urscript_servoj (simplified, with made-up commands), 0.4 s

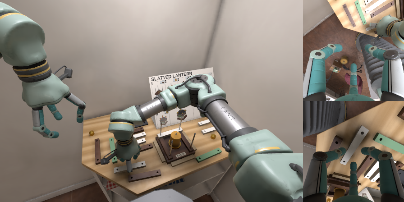R joints 88 21 -106 112 -124 90 -106, 415 -49 49, 0 0 -100, 99 -13 0, 44, tips 0 -30 146, 26 15 146, -25 15 147. L joints 114 29 -91 103 -107 118 -55, 451 110 316, 0 0 -100, 0 -100 0, 63, tips 0 40 147, 35 -20 147, -34 -20 147. Torso joints 376. Base. Camera 107 -31 603, 74 -29 -61, -36 -93 0
right: servoj([1.5418, 0.3617, -1.8481, 1.9537, -2.1709, 1.5633, -1.8530])
right: rq_move(177)
right: set_thumb([0.000, -0.030, 0.146])
right: set_index([0.026, 0.015, 0.146])
right: set_middle([-0.025, 0.015, 0.147])
left: servoj([1.9847, 0.5077, -1.5801, 1.7916, -1.8739, 2.0638, -0.9627])
left: rq_move(141)
left: set_thumb([0.000, 0.040, 0.147])
left: set_index([0.035, -0.020, 0.147])
left: set_middle([-0.034, -0.020, 0.147])
set_torso([0.376])
set_base([0.000, 0.000, 0.0000])

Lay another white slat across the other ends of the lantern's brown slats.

right: servoj([1.4927, 0.3525, -1.8763, 1.9214, -2.2097, 1.5265, -1.8446])
right: set_thumb([0.000, -0.030, 0.147])
left: set_thumb([0.000, 0.041, 0.147])
left: set_middle([-0.035, -0.020, 0.147])
set_base([0.000, 0.000, -0.0003])
